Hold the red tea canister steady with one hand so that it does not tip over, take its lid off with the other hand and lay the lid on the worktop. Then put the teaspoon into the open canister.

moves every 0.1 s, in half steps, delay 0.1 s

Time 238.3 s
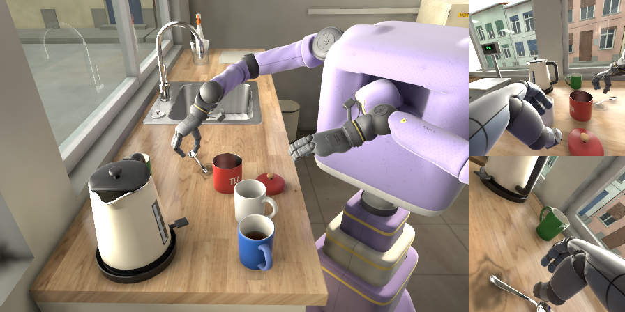C532 R460629467500600500412500453029t517518605i526562606m507562606e513583548 L542603422454578542582519554036t517486606i526434606m507434606e627577356

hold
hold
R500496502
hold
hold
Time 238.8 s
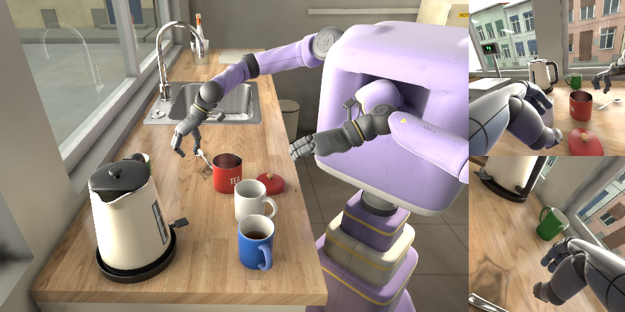C532 R460629467500600500412500453030t517517605i526562606m507562606e513583548 L542603422454578542582519554036t517486606i526434606m507434606e627577356

hold
R522500507500496500500t500505500i500496500m500496500
R542502515500490500500
R553502519500486500500
R555506519500486498500i500499500m500500501
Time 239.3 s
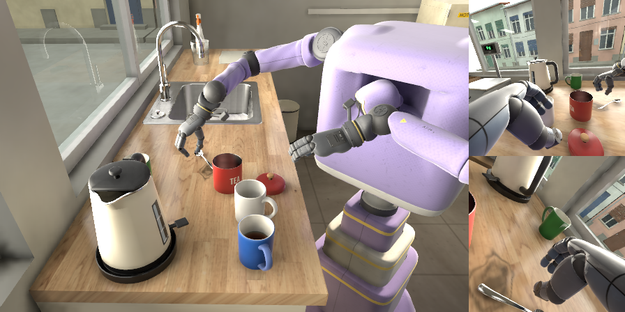C532 R463629469500600500413500451026t517519605i526561606m507561606e514580552 L542603422454578542582519554036t517486606i526434606m507434606e627577356

R544518515500488498500i500499500m500499500
R529530510500492500500t500502500i500498500
R515534505t500499500i500501500m500501500
R507528503t500503500i500498500m500499500
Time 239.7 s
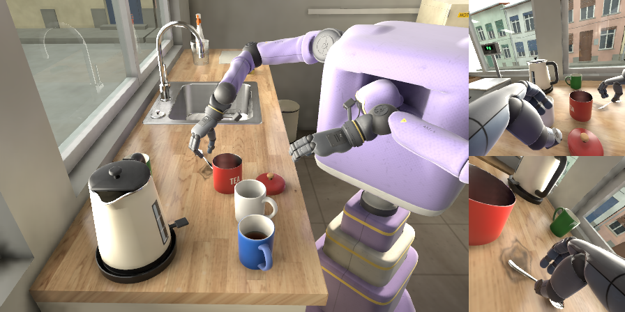C532 R473634472500600500418500442021t517522605i526558606m507558606e516575557 L542603422454578542582519554036t517486606i526434606m507434606e627577356

R502522502t499500500i500500501
R502514500i500499500m500499500
R504506499t500499500
hold
